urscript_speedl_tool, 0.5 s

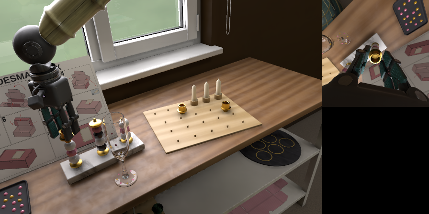R -292 371 544, 0 100 0, -93 0 36, 37. Camera 1286, -4 51 86, 100 8 0

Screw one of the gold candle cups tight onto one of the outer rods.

speedl(in_tool([0.001, -0.002, 0.000, 0.00, 0.00, -1.99]), a=5)
rq_move(172)
